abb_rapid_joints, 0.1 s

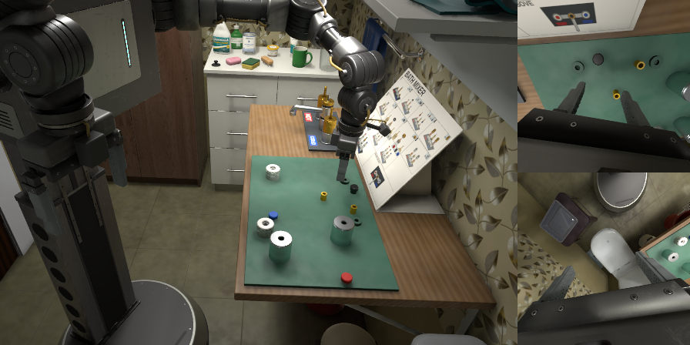R joints 142 38 -124 143 -60 25 -170, 350 -260 1210, 0 0 -100, 0 100 0, 110. L joints 89 36 -109 75 -71 4 -41, 587 350 973, -1 0 -100, 14 -99 0, 65. Torso joints 862. Base. Camera 740 -531 1561, -34 74 -58, 90 44 4
T_ROB_R: MoveAbsJ [142.2,38.4,-124.2,143.5,-59.6,24.7,-170.4], vmax, fine, tool0;
T_ROB_R: g_MoveTo 110.0;
T_ROB_L: MoveAbsJ [89.2,36.0,-109.1,75.4,-71.1,4.4,-41.5], vmax, fine, tool0;
T_ROB_L: g_MoveTo 64.9;
Set_torso [861.7];
Set_base [0.0,0.0,0.0];

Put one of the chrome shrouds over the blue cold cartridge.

T_ROB_R: MoveAbsJ [142.1,38.5,-124.2,143.5,-59.6,24.7,-170.5], vmax, fine, tool0;
T_ROB_L: MoveAbsJ [87.9,28.4,-107.0,70.1,-72.6,4.5,-33.1], vmax, fine, tool0;
